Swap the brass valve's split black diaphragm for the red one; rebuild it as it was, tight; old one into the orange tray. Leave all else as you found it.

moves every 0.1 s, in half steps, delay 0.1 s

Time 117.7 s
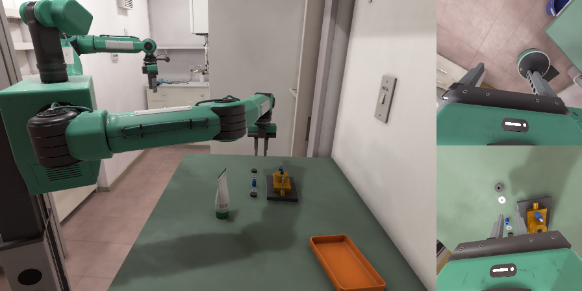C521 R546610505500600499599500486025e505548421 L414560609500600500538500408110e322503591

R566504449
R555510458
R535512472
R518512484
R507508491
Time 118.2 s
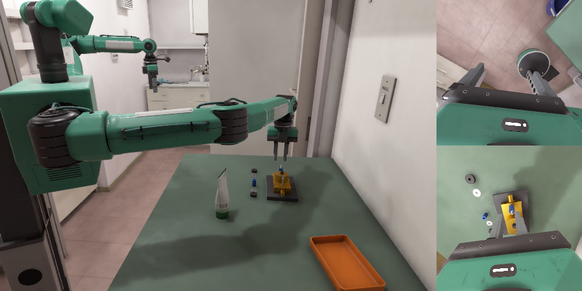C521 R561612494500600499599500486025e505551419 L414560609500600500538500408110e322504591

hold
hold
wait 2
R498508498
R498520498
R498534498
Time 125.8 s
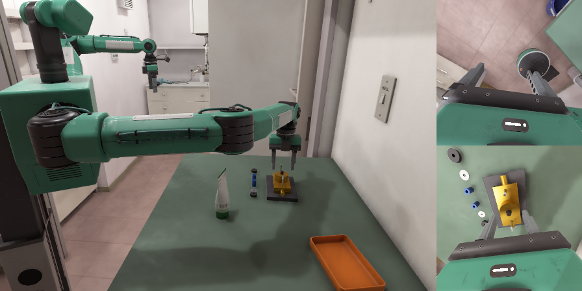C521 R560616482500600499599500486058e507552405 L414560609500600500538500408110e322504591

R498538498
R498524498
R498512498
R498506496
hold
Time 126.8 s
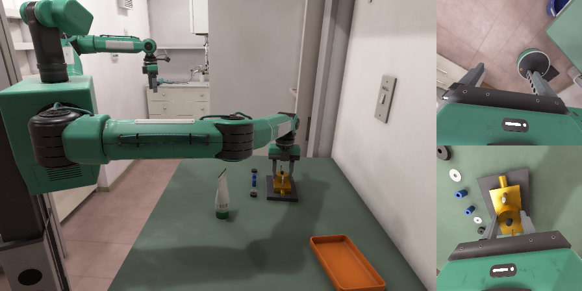C521 R560624482500600499599500486048e507556406 L414560609500600500538500408110e322504591

R498498496500500500490
R498498496500500500490
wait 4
R498490498
R498480498
R498462498
R498446496
R496434496
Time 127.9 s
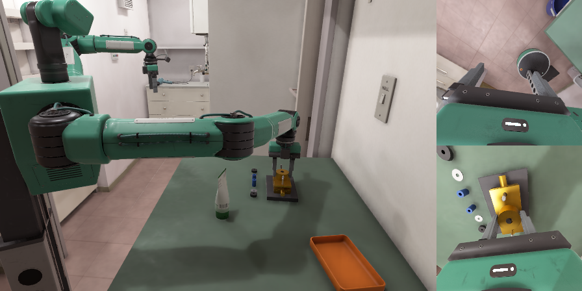C521 R560619482500600499599500486048e507552405 L414560609500600500538500408110e322504591

R496432496
R497444492
R498464484
R497482468
R495492449
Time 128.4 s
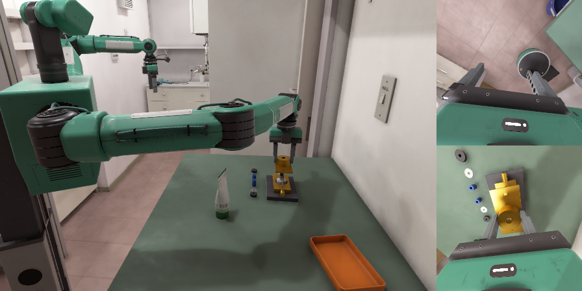C521 R559606480500600499599500486048e508547401 L414560609500600500538500408110e322504591

R494498427
R493498413e496492423
R492496405
R490494404
R490498406
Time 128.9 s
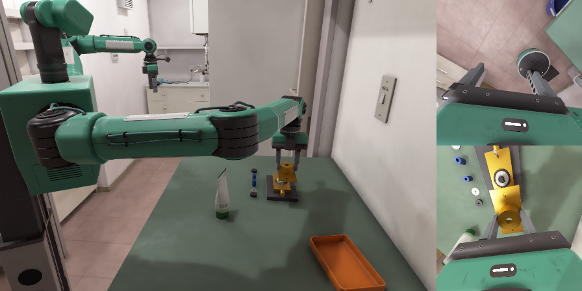C521 R558606461500600499599500486048e507545383 L414560608500600500538500408110e321504591

R493500411
R494508425
R494520441
R496544461
R496564479
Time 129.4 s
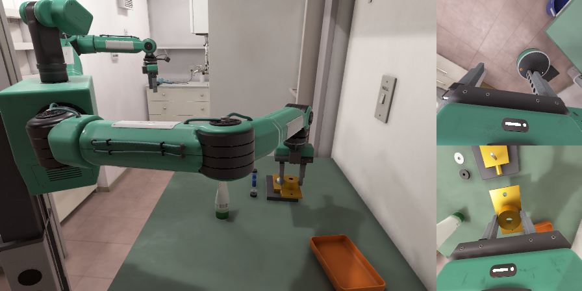C521 R556610439500600499599500486048e502548363 L414560608500600500538500408110e322504591

R497576492
R500576498
R498566498
R498552498
R496532498
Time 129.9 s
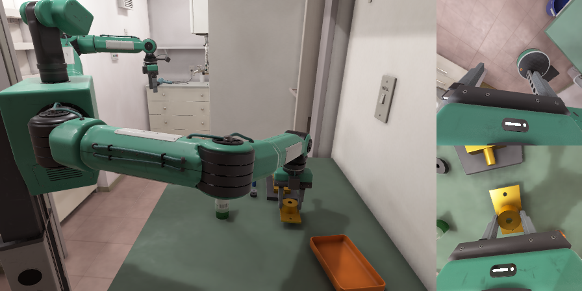C521 R556630437500600499599500486048e502557364 L414560609500600500538500408110e322504591

R496516500
hold
hold
hold
hold
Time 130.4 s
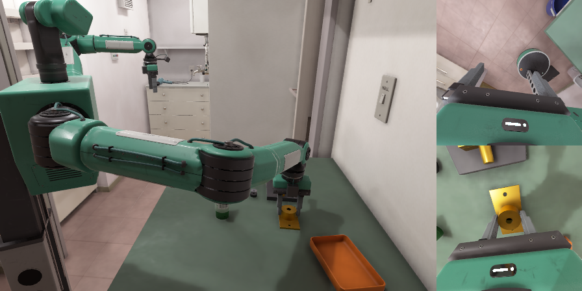C521 R556633437500600499599500486048e502558364 L414560609500600500538500408110e322504591

R500502498502500500510
R500502498500500500508
R498502496500500500500
hold
hold
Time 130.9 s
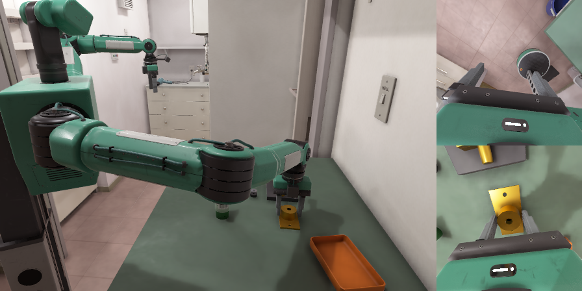C521 R556634437500600499599500486056e502558364 L414560609500600500538500408110e322504591

hold
R498486498e503488506
R498470500
R498446500
R498426500500500500488
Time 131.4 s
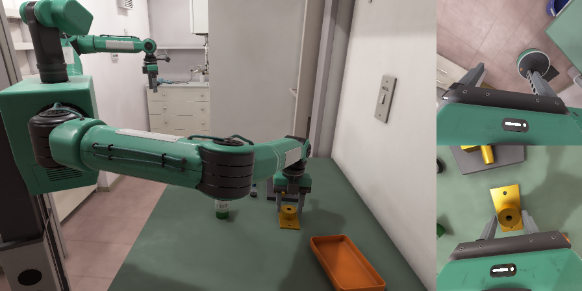C521 R556628437500600500599500486056e502554363 L414560609500600500538500408110e322504591

R498416504
R499420512
R501438528
R503462547
R503484565
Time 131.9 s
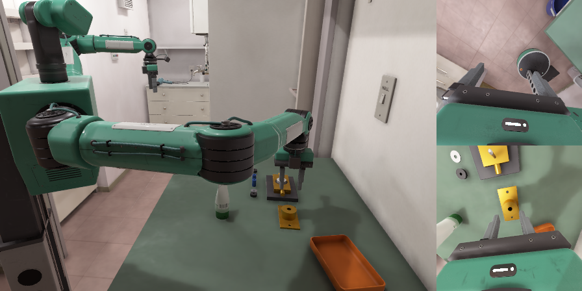C521 R557611442500600500599500486044e503548365 L414560608500600500538500408110e322504591

R503494581
R504498591
R504498593
R505498589
R503498583
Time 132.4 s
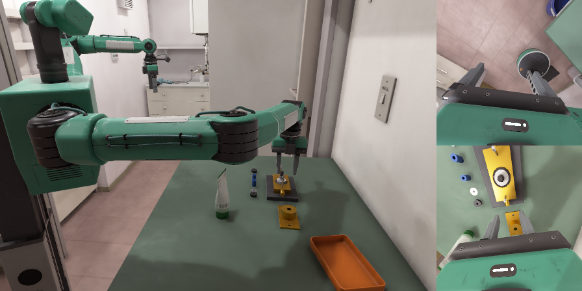C521 R559610468500600499599500486044e508548390 L414560609500600500538500408110e322504591

R503504571
R502510553
R503512532
R500512516
R500508504
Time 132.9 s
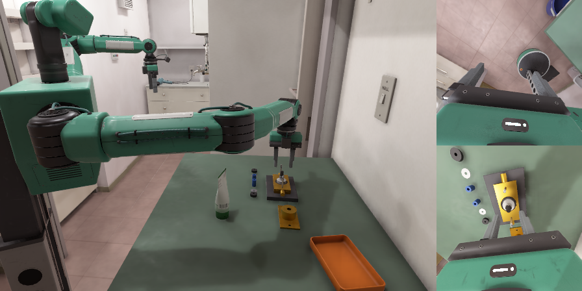C521 R560612482500600499599500486044e507550405 L414560609500600500538500408110e322504591

hold
hold
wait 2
R498506498
R498518498
R496534498
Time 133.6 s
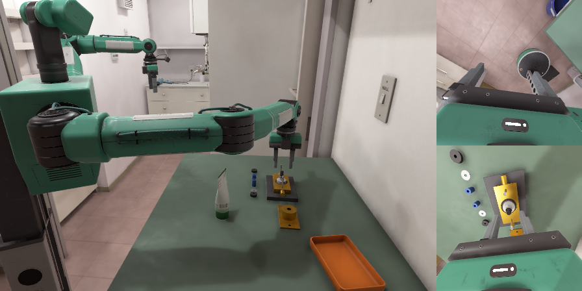C521 R560613482500600499599500486044e507551405 L414560609500600500538500408110e322504591

R498542496
R498544496e499518510
R498540498
R498528498
R498518496
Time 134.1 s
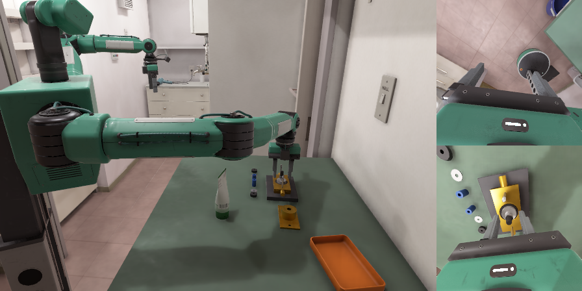C521 R560624482500600499599500486044e507555406 L414560609500600500538500408110e322503591

R498508498
R498504498
hold
R498498498500500500485
hold
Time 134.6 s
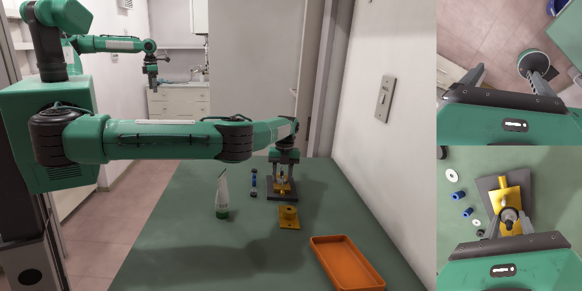C521 R560627482500600499599500486044e507557406 L414560609500600500538500408110e322503591

hold
hold
hold
R498498496502500500494
hold
hold
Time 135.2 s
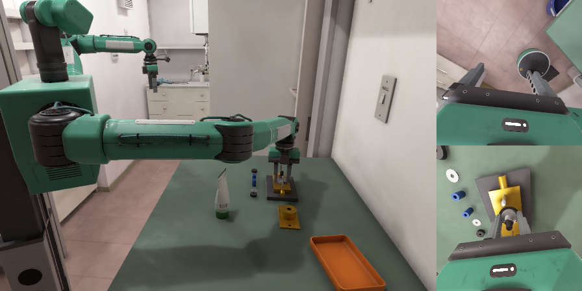C521 R560627482500600500599500486034e507557406 L414560609500600500538500408110e322503591

hold
R498484498
R498464498
R498436496
R498420496
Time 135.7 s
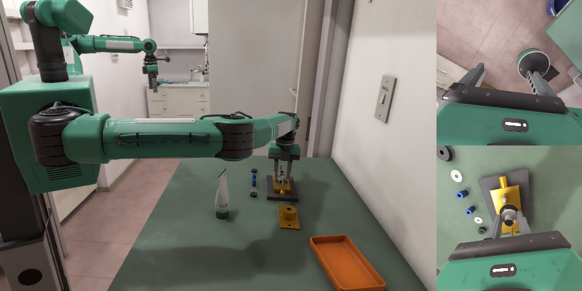C521 R560620482500600500599500486034e507553405 L414560609500600500538500408110e322503591

R498428496
R496452496
R499476490
R500492480
R500498462
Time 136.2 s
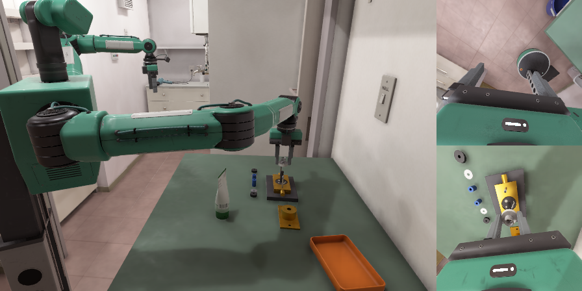C521 R560609481500600500599500486034e507548404 L414560609500600500538500408110e322503591

R500498440
R503498418
R502498404
R503498394
R503498394
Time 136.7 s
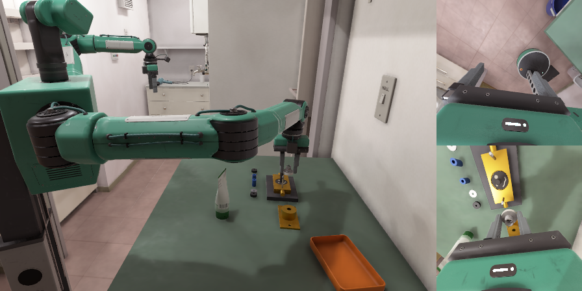C521 R560609461500600500599500486034e507548387 L414560609500600500538500408110e322503591

R503498394
R503500392e480498421
R501500392e478496425
R501498392
R504498390
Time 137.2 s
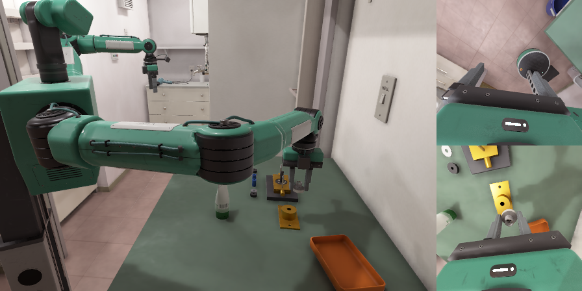C521 R561609432500600500599500486034e502547363 L414560609500600500538500408110e322504591

R503498392
R503498394
R503498394
R501500394
R501500394
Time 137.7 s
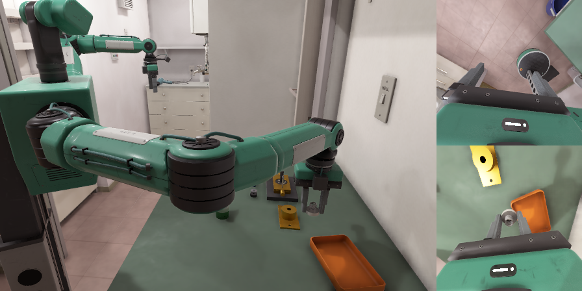C521 R563609403500600500599500486034e493548344 L414560608500600500538500408110e322503591

R503498392e467498454
R503498394e470496461
R503498394
R503498394
R501498394
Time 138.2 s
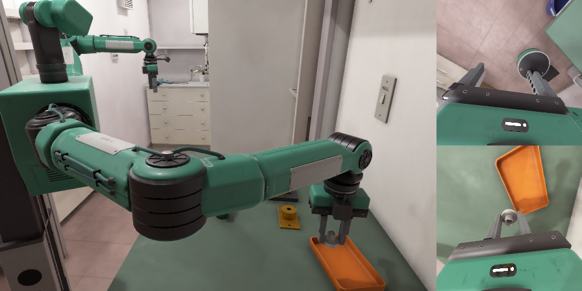C521 R564609373500600500599500486034e483549330 L414560608500600500538500408110e322504591

R501498396
R503498396
R503498394
R501500396
R501498394
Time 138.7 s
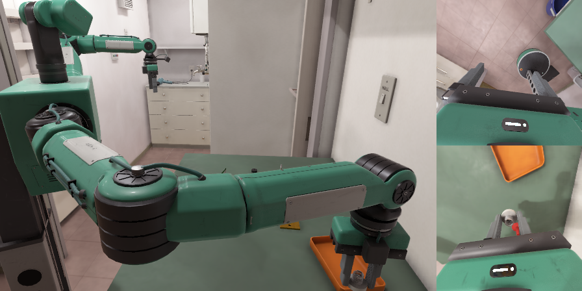C521 R565609344500600500599500486034e475550323 L414560608500600500538500408110e322504591

R503498398500500500500
R502498404e498498500
R501506418e502498502
R501514434e504502504
R500520458e505506507
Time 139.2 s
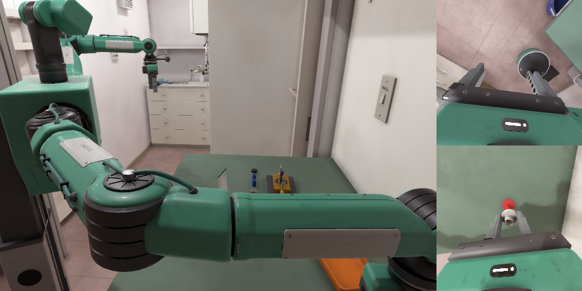C521 R566610318500600500599500486034e473551321 L414560608500600500538500408110e322503591

R498518478e507504507
R497510492
hold
hold
hold
hold
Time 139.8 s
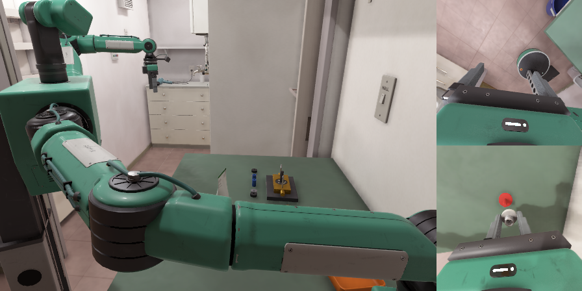C521 R566614314500600500599500486034e473551321 L414560608500600500538500408110e322504591

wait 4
R498498504
hold
hold
hold
R493504507
R491512513
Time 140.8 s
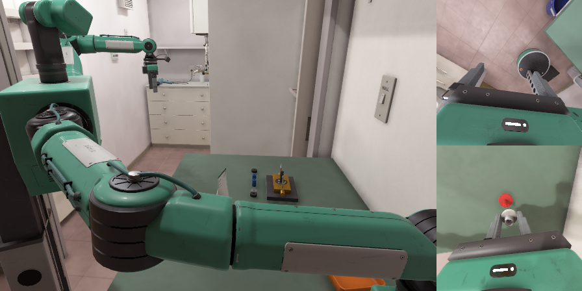C521 R566614314500600500599500486034e473551321 L414560608500600500538500408110e322504591

R488520515
R488526517
R493530511
R496530504
R498520502
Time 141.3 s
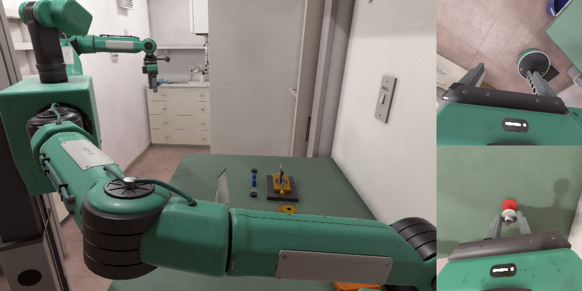C521 R564621318500600500599500486034e472553320 L414560608500600500538500408110e322504591

R498512502
R498506500
R498502500
hold
hold
